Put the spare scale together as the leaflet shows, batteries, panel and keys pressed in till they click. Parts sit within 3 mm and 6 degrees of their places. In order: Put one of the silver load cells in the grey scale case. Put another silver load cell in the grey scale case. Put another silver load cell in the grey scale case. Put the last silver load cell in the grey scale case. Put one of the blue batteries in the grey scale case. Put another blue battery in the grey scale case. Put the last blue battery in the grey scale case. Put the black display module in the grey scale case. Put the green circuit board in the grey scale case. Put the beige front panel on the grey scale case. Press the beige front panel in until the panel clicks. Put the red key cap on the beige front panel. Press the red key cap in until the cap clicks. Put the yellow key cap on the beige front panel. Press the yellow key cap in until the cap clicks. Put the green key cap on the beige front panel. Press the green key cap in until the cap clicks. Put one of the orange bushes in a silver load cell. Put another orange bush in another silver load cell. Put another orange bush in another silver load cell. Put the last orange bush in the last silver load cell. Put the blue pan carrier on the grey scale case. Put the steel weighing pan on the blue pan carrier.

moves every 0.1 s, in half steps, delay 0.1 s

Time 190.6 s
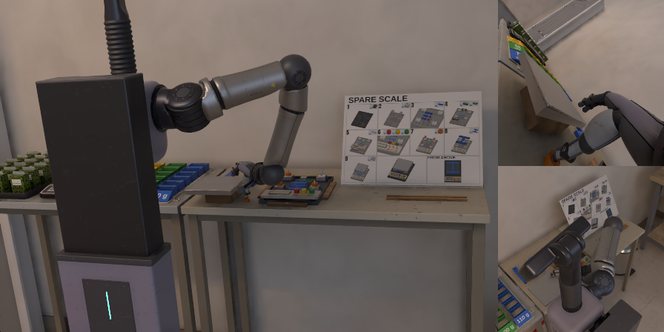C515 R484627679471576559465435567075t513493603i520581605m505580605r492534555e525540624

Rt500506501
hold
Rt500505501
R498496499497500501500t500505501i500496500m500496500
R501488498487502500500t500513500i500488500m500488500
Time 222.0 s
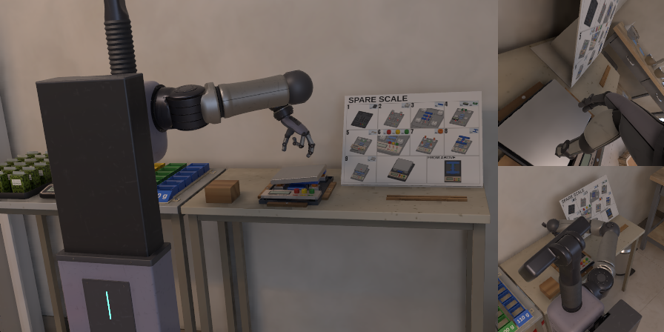C515 R528610697487599509591516462069t513498605i519580605m505580605r492534556e526550629

R436532531480492453500e448488606
R443542526480492453500e438486607
R460550519482492458500e436490597
R475552512485492465500e441494580
R490540506490494476500e458500552
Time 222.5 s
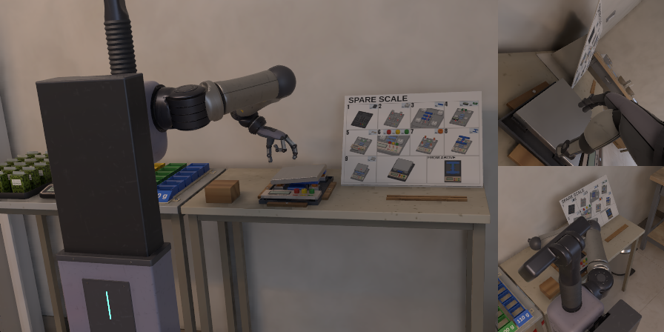C515 R517616702518598495593481468069t513498605i519580605m505580605r492534556e516549649

Re480504525
hold
hold
hold
hold
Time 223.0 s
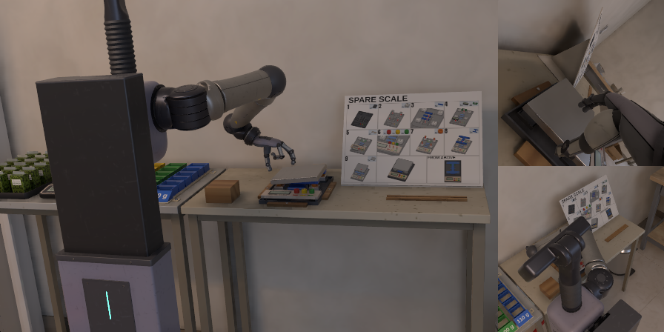C515 R517622703528596491591471471069t513498605i519580605m505580605r492534556e511549655

R505514496500502500500e495498504
R513530493e491496509
R518532492
R517524493
R515510492
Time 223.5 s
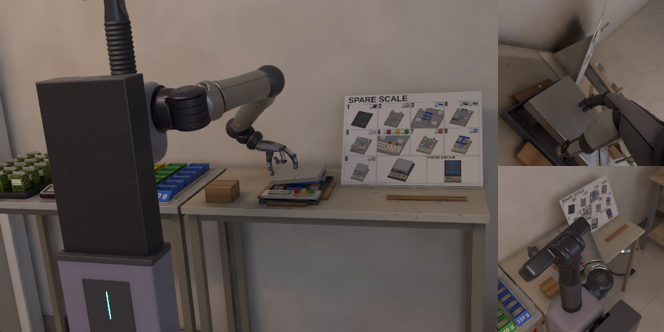C515 R519626702528596491591470470069t513498605i519580605m505580605r492534556e510549656

R513504493
R510500494
R504498497
R496494500
R487488502
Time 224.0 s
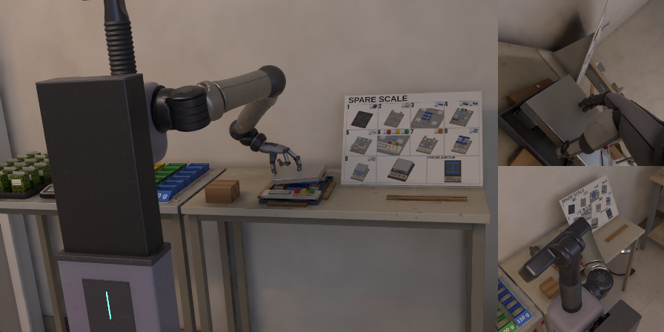C515 R521627702528596491591471470070t513497604i519580605m505580605r492534556e511549655

R479472505
R476454507
R479432505503502506500
R490420501508504515500
R511418492513508527500
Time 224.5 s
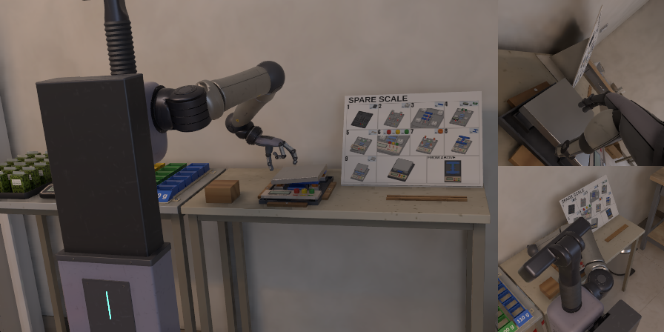C515 R518620703527596492591472470070t513498605i519580605m505580605r492534556e510546655

R530426482516510534500
R547440475518510539500
R559452470519512540500
R567466468518512542500
R574476467521512541500
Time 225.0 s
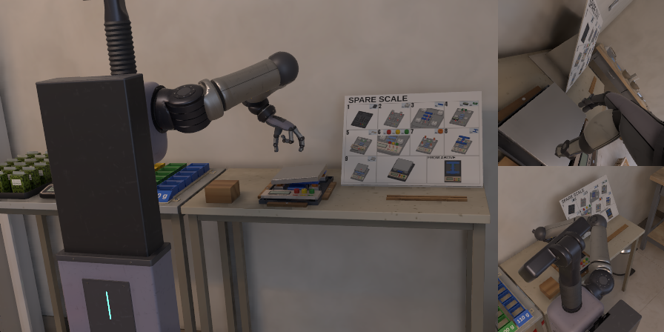C515 R525607699503600501592498462070t513498605i519580605m505580605r492534556e519539641

R578486465521512541500
R579494463519512540500
R579498463519512540500
R578500465519512540500
R578500465519512540500
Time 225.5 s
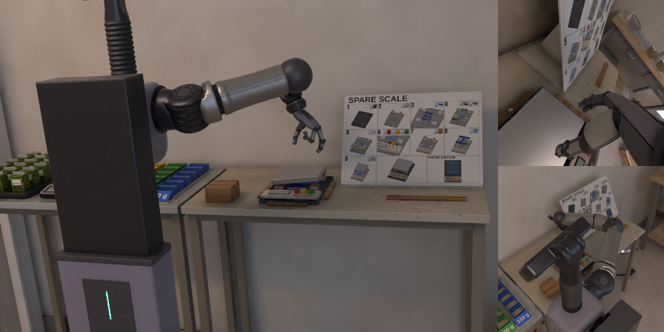C515 R539605693476596515585528456070t513498605i519580605m505580605r492534556e526543623

R578502465519512540500
R570506467517512536500
R560508473515510531500
R539504482512506520500
hold
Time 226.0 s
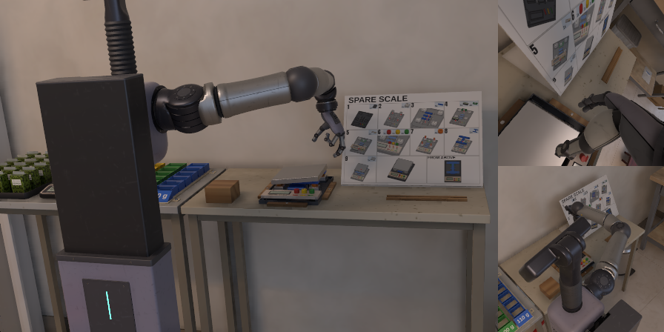C515 R553606687455584529571554455070t513498605i519580605m505580605r492534556e528547615

hold
hold
hold
R477496508494498490500
R457492517489494478500
R435490528485490469500
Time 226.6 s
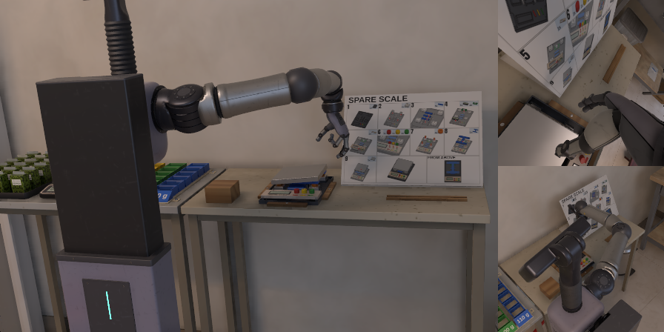C515 R554606687453583531570556456070t513498605i519580605m505580605r492534556e528548614

R423490533481488463500
R418492535481488460500
R415494536482488458500e489480555
R413496535482488458500
R412500537482488458500
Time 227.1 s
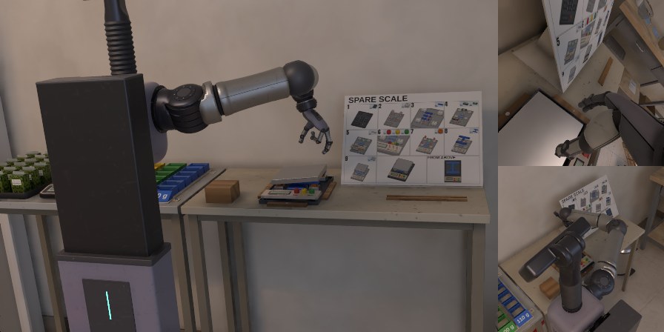C515 R541605692473595517584532456070t513498605i519580605m505580605r492534556e527544620

R412506537480488457500
R415514536480488457500
R418524535480488457500
R421536533482488458500
R433552528482488458500
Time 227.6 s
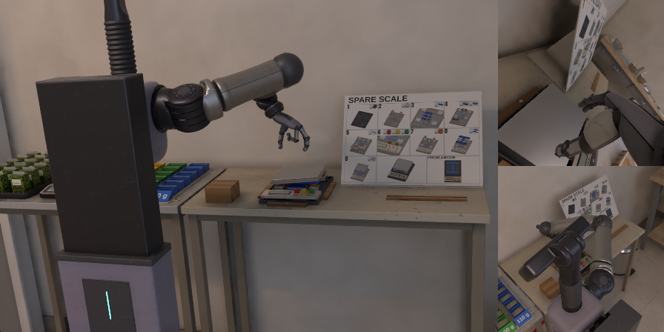C515 R525607699500600503592501461070t513498605i519580605m505580605r492534556e521540637

R447566522482488461500
R467568514484490466500
R486562506488492475500
R495542502492494485500
hold
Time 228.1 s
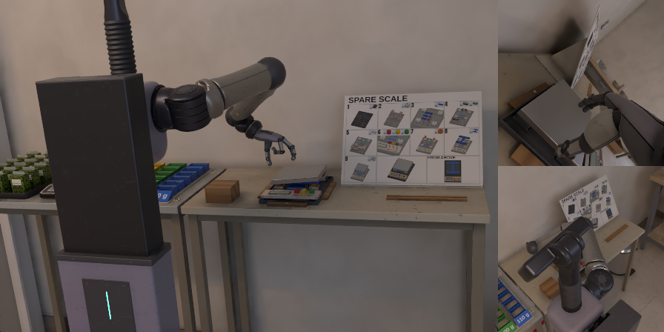C515 R517619703525597492591474469070t513498605i519580605m505580605r492534556e510544655

hold
hold
hold
R507516495
R514532491500502500500
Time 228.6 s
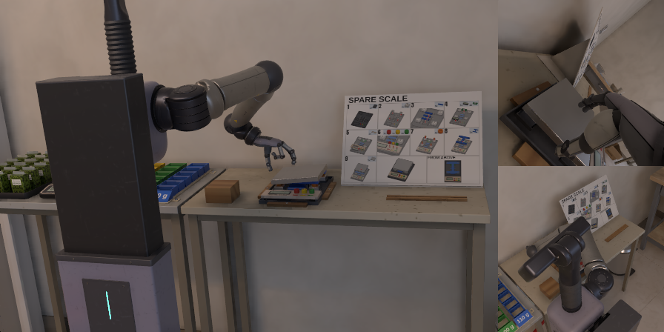C515 R517622703528596491591470471070t513498605i519580605m505580605r492534556e509546657

R518534492
R515524492
R513512493
R512504495
hold
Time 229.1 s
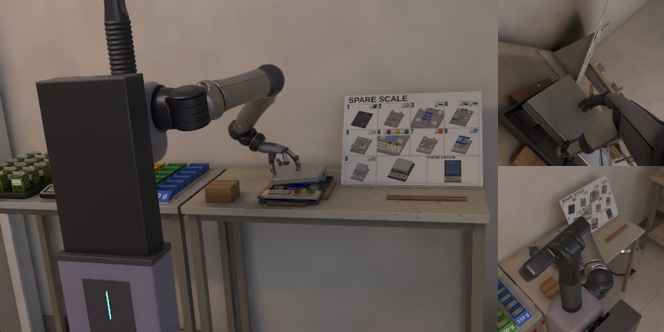C515 R520627702528596491591470470070t513498605i519580605m505580605r492534556e510548656

hold
R496494500
R487488502
R478470504
R474452506502500501500e503484495
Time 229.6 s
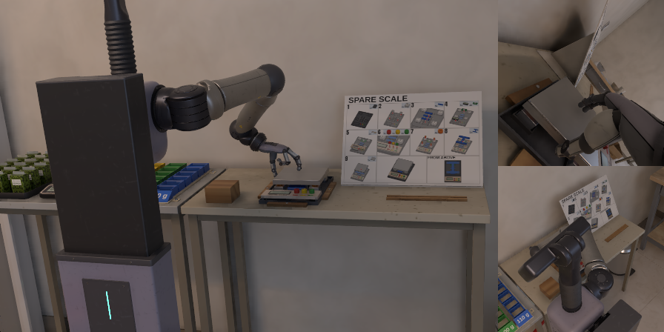C515 R521626702528596491591470470070t513498605i519580605m505580605r492534556e510548656

R479432505505502507500e514472478
R491418500508504515500e526464460
R511418492513508527500e537458440
R529424484516508534500e546464423
R546440477518510539500
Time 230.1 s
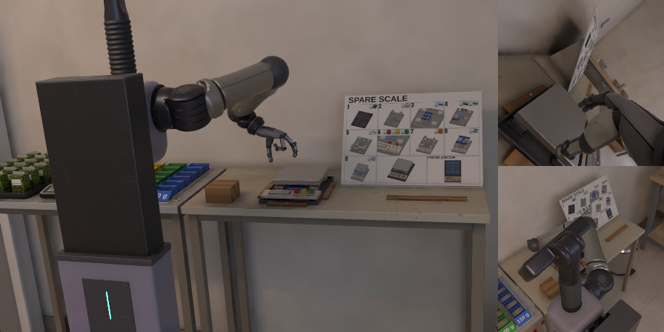C515 R519613702519598495592480467070t513498605i519580605m505580605r492534556e513542651

R559452470519512540500
R569466469519512540500
R574478465519512540500
R578486465519512540500
R578494465519512540500
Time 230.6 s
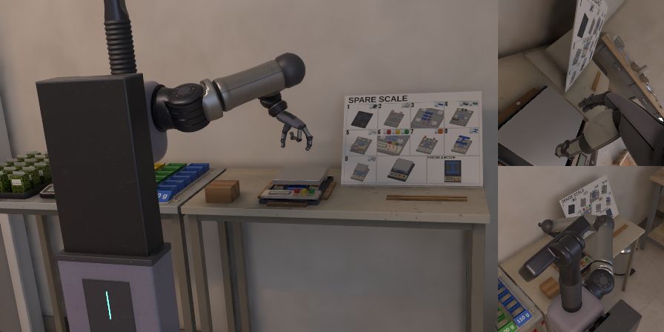C515 R530605697492599507591510459070t513498605i519580605m505580605r492534556e523540633

R580496466521512541500
R579500463519512540500
R579500463519512540500
R578502465519512540500
R570504467519512537500
